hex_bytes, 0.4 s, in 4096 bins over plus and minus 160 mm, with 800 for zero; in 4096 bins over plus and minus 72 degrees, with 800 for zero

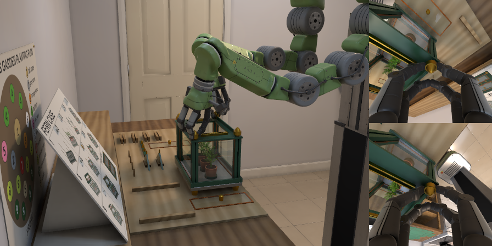R 128 333 1301, 23 96 -18, 64 0 77, 16, tips 18 -16 145, 18 16 145, -18 4 141, -18 -5 141. L 17 333 1076, -23 96 19, -62 0 -78, 16, tips 19 17 145, 18 -15 145, -18 -5 141, -18 5 141. Base. Camera 550, 0 27 96, 100 1 0

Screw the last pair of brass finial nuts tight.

80C7C87FA88A8029A5FD68008008008008008008008008008008057EE7FE7D980485F804957FCE7F57E480680080B7F78008147FA8007EC7F9800800800
